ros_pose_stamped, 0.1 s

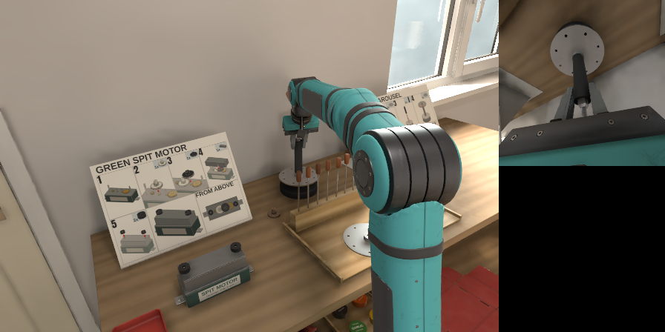R 821 -186 183, 36 -9 -93, 24 97 0, 27. Base. Camera -115 295 651, 85 -27 -46, -34 -94 -8
pose: {position: {x: 0.8206, y: -0.1856, z: 0.1826}, orientation: {x: 0.120, y: 0.974, z: -0.023, w: 0.190}}
gripper: {position: 0.0268}
base: {forward: 0.0000, left: 0.0000, turn_left: 0.000}

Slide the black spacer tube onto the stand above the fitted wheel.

pose: {position: {x: 0.8205, y: -0.1860, z: 0.1795}, orientation: {x: 0.120, y: 0.974, z: -0.023, w: 0.190}}
gripper: {position: 0.0002}
base: {forward: 0.0000, left: 0.0001, turn_left: 0.000}
